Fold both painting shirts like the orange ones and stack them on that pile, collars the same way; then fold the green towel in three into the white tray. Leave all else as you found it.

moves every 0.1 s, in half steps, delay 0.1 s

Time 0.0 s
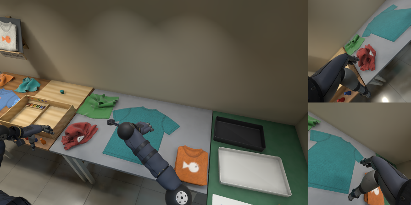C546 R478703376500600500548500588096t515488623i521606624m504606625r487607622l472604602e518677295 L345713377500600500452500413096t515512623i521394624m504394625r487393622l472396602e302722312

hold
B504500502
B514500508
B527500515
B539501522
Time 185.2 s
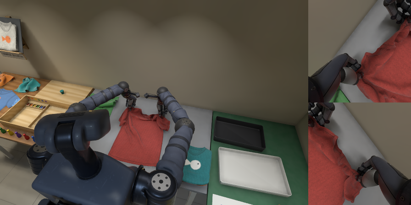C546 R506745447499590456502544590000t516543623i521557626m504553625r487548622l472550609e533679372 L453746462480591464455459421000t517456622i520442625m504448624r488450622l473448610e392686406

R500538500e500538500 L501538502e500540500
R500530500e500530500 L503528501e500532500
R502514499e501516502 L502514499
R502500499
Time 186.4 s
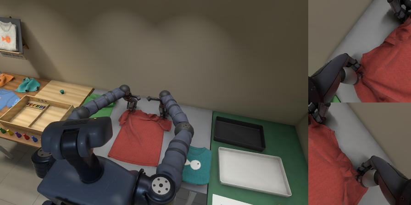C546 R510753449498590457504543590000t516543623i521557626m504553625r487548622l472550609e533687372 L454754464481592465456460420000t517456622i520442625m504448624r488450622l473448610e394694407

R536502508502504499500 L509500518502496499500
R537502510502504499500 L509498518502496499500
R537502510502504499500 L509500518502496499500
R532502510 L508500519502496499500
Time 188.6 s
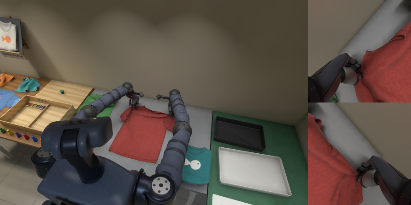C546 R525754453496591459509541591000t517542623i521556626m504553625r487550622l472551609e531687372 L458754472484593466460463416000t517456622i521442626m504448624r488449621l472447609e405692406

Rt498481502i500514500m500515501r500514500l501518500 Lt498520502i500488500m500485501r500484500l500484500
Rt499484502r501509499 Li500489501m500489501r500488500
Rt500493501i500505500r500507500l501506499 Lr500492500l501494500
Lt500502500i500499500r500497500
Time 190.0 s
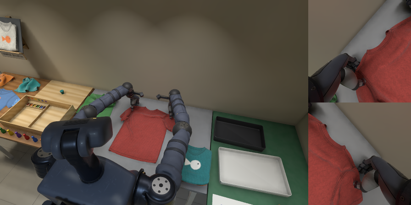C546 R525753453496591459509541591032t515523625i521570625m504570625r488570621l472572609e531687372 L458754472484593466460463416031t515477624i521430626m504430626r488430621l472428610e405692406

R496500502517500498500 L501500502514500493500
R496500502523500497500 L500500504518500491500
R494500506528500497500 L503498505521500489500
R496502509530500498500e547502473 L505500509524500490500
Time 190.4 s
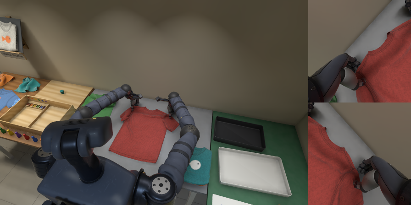C546 R524754455498596472510528596032t515523625i521570625m504570625r488571621l472572609e539688368 L458754473489597477458474413031t515477624i521430626m504430626r488430621l472428610e398694406

R495500516530500498500 L506500515525500487500
R497496524529500498500 L509498522523500488500
R496496531524500499500 L510496531521500489500
R497494529520500499500 L510494527518502491500
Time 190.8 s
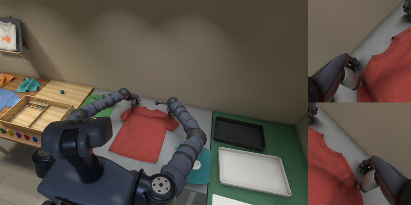C546 R523753460499600494510506599032t515523625i521570625m504570625r488571621l472572609e547689363 L460753478497600495457494410031t515477624i521430626m504430626r488430621l472428610e391697405

R497490520517498498500 L506488520516502492500e490496503
R496474509512496498500 L503472514511502494500
R495460503506496499500 L500458509505504497500
R495454503504496500500 L499454503504504498500
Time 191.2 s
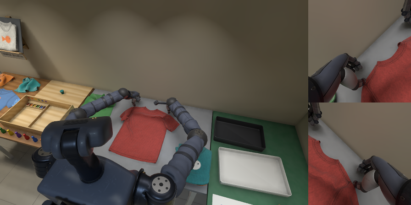C546 R522749464501600505508495600032t515523625i521570625m504570625r488571621l472572609e548689363 L461749483502600505456505411031t515477624i521430626m504430626r488430621l472428610e389696406

R496458502 L498458501504504498500
R498472501 L498474501
L500492500500500500500
L500500500
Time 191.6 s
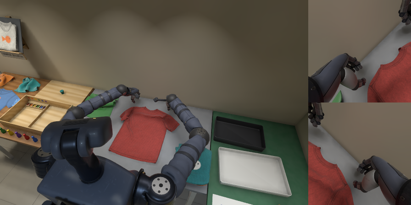C546 R522742464501600506507494600032t515523625i521570625m504570625r488571621l472572609e550686362 L461742483503600507454507412031t515477624i521430626m504430626r488430621l472428610e387694406

hold
R499500498m500501500
R496494488500496500500 L495496496500502500500
R493490479500492500500 L492494493500504500500t500501500i500499500m500499500r500499500
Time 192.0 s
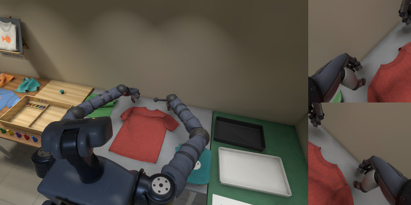C546 R522742464500600506506494600032t515523625i521570625m504570626r488571621l472572609e550686362 L461742483503600507453507412031t515477624i521430626m504430626r488430621l472428610e387694406

R491486475497492499500 L490494489498504501500
R490486472497492499500i500501500r500501500l500501500e520486487 L489494488498504501500r500499500l500499500
R486486469498490501500 L489494488498506501500
R483486468498488501500t500499500m500501500 L489494488498506501500t500501500i500499500m500499500r500499500l500498500
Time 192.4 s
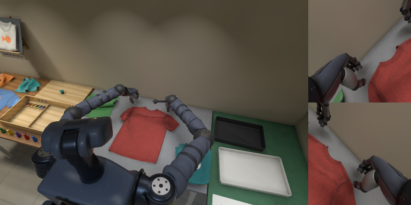C546 R520739458501600505500495600032t515523625i521571625m504571626r488571621l472573609e554684360 L459741481503600506451506413033t515477624i521429626m504429626r488429622l472427610e384693406

R481484465496488500500 L488492486498506501500
R478484462496488500500r500501500l500501500 L485494485498506501500t500501500i500499500r500499500
R475486461497488499500 L485494485498506501500
R472486460497486499500t500499500i500501500m500501500 L485494485498508501500t500501500i500499500m500499500r500499500l500499500
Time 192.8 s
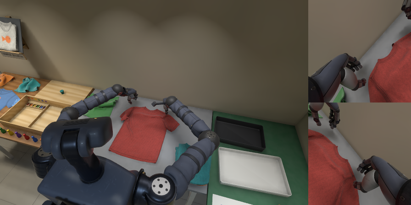C546 R515736450500600503491497600034t515522624i521571625m504571626r488572621l472574609e559682356 L456739478502600504447505416035t515478624i521428626m504428626r487428622l472426610e379693406

R470488457496486500500 L485496485498508501500
R467490454496486500500t500499500i500501500r500501500l500501500e515488485 L485496485498508501500t500502501i500498500m500498500r500499500
R466492452496484500500t500499500 L484496483498508501500t500501501i500499500r500499500
R463496452496482502500t500499500i500501500m500501500r500501500l500501500 L484496483498508501500t501502500i500499500r500498500l500498500
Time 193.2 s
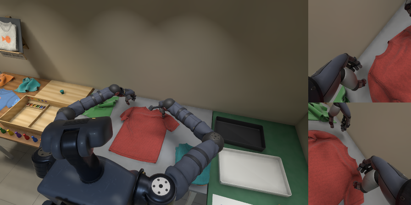C546 R508733440500600501480499598035t515522624i521572625m504572626r487573621l472574609e562681352 L453738474502600503441504419038t514480625i521427626m504427626r487427622l472425610e375693405

R457500448498478501500 L486496482498508501500r500499500
R449502446498474501500t500499500i500501500r500501500l500501500 L486496482498510501500i500499500m500499500r500499500
R441502443498474501500 L486498482496510502500t500501500i500499500r500499500
R433502442500474500500t500499500i500501500m500501500r500501500l500501500e497496504 L484498483496508502500t500501500i500498500m500498500r500498500l500499500
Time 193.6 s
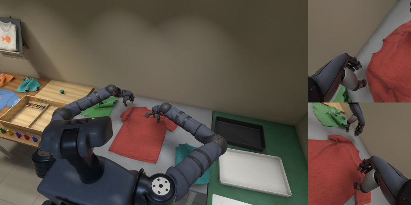C546 R498733428500600500463500593037t515521624i521573625m504573626r487574622l472575609e565681350 L450738470501600502436502423040t515481624i521426626m504426626r487425622l472423610e370693403

R427502443500472500500t500499500 L486498482498508501500r500499500
R421502445498472501500t500498500i500501500m500501500r500501500l501501500 L487500484499510503500
R419502445498472501500t500499500 L487500484498508501500
R418504448500472500500t500499500i500501500m500501500r500501500l500501500 L489502483500508500500
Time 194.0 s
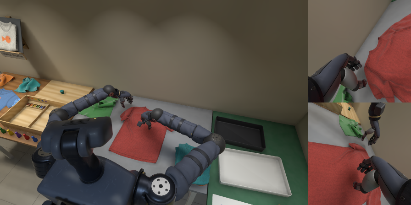C546 R482734416500600500444500583040t515519624i521574625m504574626r487575622l472576609e563681351 L447737467499600501431500428042t515482624i521424626m504424626r487424622l472422610e366692402

R420506452500472500500l500501500 L489504483500508500500e481494494
R421504453498474501500t500499500i500501500r500501500 L489504483500506500500
R428504459498474501500l500501500 L490504485500506500500
R433506463500474500500 L490506485498506501500
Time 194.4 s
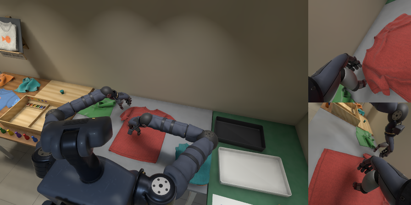C546 R464735405500600499428501570041t515519624i521575625m504575626r487576622l473577609e557683357 L444738463500600501427500431042t515482624i521424626m504424626r487424622l472422610e362692400

R438508469500476500500 L492508484498506501500
R446508474500478500500e472500524 L490510485500506500500
R451510476501480502500 L491510487500506500500
R452514478501482502500 L493508488500506500500
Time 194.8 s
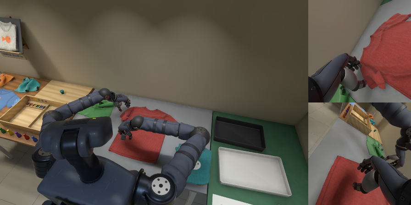C546 R452737398501600500417501556041t515519624i521575625m504575626r487576622l472578609e550684363 L442740460499600501424500435042t515482624i521424626m504424626r487424622l472422610e359692399

R456518480498482501500 L493510488500506500500
R459518483500484500500 L492510489500506500500
R462518484500484500500 L493510490499506498500
R463518486500484500500 L494510489499506498500
